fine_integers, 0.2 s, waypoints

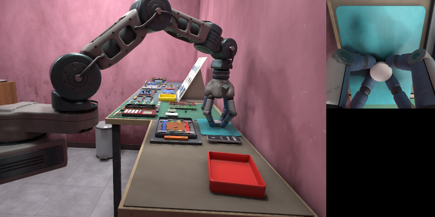R 646 -225 21, 0 0 -100, 0 100 0, 29, tips 0 -25 155, 25 0 155, 0 24 155, -23 0 155. Base. Camera -26 -689 240, 64 74 -21, 76 -65 3
64553,-22488,2126,13,-31393,-8,2944,0,-2464,15516,2539,0,15546,0,2380,15546,-2300,0,15526,0,0,0

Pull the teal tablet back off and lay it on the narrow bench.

64523,-22508,2028,-3,-31412,4,1479,0,-964,14718,89,0,14146,0,30,14145,-50,0,14127,23,0,-3
